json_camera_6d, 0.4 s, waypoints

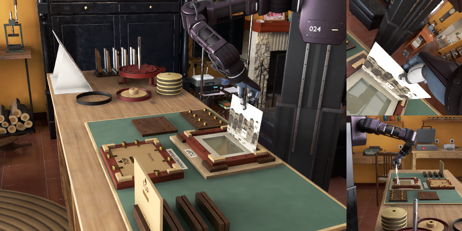R 243 -30 1233, -2 94 34, 91 -13 41, 0, tips 13 35 104, 20 46 105, 5 44 106, -9 36 47, -18 35 43. Base. Camera 568, 2 -94 -35
{"arm": {"position": [0.243, -0.030, 1.233], "rotation": [-0.425, -0.312, 0.850, 0.905, -0.128, 0.406], "gripper": 0.000, "thumb": [0.013, 0.035, 0.104], "index": [0.020, 0.046, 0.105], "middle": [0.005, 0.044, 0.106], "ring": [-0.009, 0.036, 0.047], "little": [-0.018, 0.035, 0.043]}, "base": [0.000, 0.000, 0.000]}

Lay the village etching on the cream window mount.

{"arm": {"position": [0.234, -0.027, 1.230], "rotation": [-0.363, -0.320, 0.875, 0.932, -0.108, 0.347], "gripper": 0.000, "thumb": [0.013, 0.035, 0.104], "index": [0.020, 0.046, 0.105], "middle": [0.005, 0.045, 0.106], "ring": [-0.009, 0.036, 0.046], "little": [-0.018, 0.034, 0.044]}, "base": [0.000, 0.000, 0.000]}
